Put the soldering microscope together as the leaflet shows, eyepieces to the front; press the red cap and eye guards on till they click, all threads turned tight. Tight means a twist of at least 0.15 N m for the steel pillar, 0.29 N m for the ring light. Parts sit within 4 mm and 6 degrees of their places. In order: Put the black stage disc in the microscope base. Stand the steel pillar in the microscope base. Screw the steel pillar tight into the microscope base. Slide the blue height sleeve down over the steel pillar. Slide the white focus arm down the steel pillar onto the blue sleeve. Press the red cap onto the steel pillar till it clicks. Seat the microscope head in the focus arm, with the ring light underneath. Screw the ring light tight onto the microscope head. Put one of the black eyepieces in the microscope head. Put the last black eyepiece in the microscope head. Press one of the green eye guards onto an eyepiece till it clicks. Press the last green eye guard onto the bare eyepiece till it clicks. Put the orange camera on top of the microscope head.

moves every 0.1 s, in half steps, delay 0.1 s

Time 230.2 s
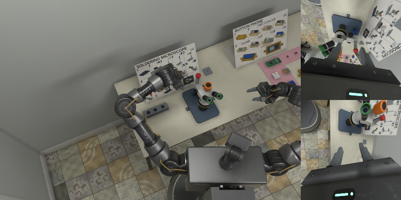C564 R621843419450582529443444560050e708793363 L526838436536592518463496593056e455787382

hold
hold
hold
hold
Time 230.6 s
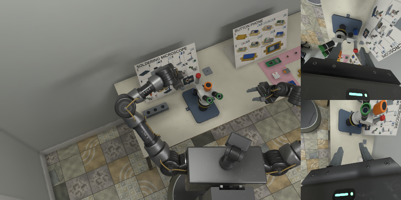C564 R621843419450582529443444560050e708793363 L526838436536592518463496593056e455787382

hold
hold
hold
hold
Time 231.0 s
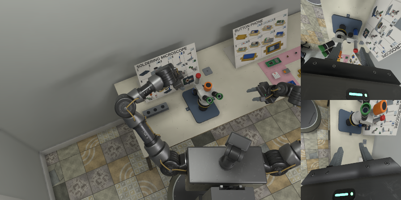C564 R621843419450582529443444560050e708793363 L526838436536592518463496593056e455787382

done
